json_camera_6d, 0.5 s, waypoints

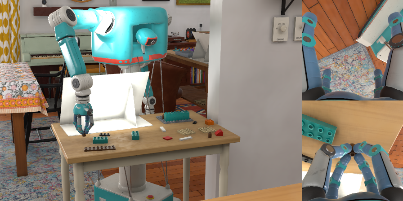R -290 131 1805, 0 97 23, -95 -7 29, 10, tips 0 -11 123, 11 0 123, 0 12 123, -13 0 123. L -2 212 2846, 4 99 16, 63 10 -77, 126, tips 0 73 123, 73 0 123, 0 -73 123, -73 0 123. Base. Camera 1339, 0 -97 -23
{"right": {"position": [-0.290, 0.131, 1.805], "rotation": [-0.298, 0.217, -0.930, -0.955, -0.073, 0.289], "gripper": 0.010, "thumb": [0.000, -0.011, 0.123], "index": [0.011, 0.000, 0.123], "middle": [0.000, 0.012, 0.123], "ring": [-0.013, 0.000, 0.123]}, "left": {"position": [-0.002, 0.212, 2.846], "rotation": [0.773, -0.134, 0.620, 0.633, 0.102, -0.768], "gripper": 0.126, "thumb": [0.000, 0.073, 0.123], "index": [0.073, 0.000, 0.123], "middle": [0.000, -0.073, 0.123], "ring": [-0.073, 0.000, 0.123]}, "base": [0.000, 0.000, 0.000]}

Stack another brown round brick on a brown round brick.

{"right": {"position": [-0.290, 0.124, 1.803], "rotation": [-0.298, 0.217, -0.930, -0.955, -0.073, 0.289], "gripper": 0.000, "thumb": [0.000, -0.001, 0.118], "index": [-0.003, 0.000, 0.115], "middle": [0.000, -0.002, 0.115], "ring": [0.001, 0.000, 0.115]}, "left": {"position": [-0.002, 0.212, 2.846], "rotation": [0.773, -0.133, 0.620, 0.633, 0.104, -0.767], "gripper": 0.126, "thumb": [0.000, 0.073, 0.123], "index": [0.073, 0.000, 0.123], "middle": [0.000, -0.073, 0.123], "ring": [-0.073, 0.000, 0.123]}, "base": [0.000, 0.000, 0.000]}
